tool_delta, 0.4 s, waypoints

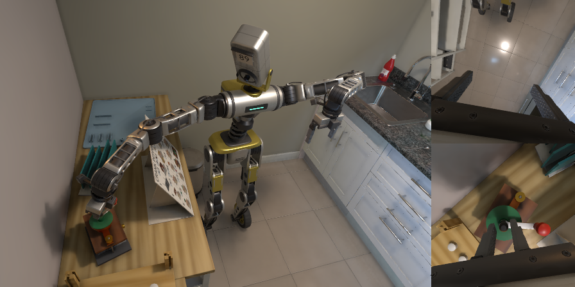R -345 856 573, -29 95 9, 20 -3 98, 27. L 502 704 889, 0 100 0, 93 0 37, 110. Base. Camera 1047, 5 66 75, 100 -8 0

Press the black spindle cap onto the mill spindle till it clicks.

R506501484500500500473 L500500500
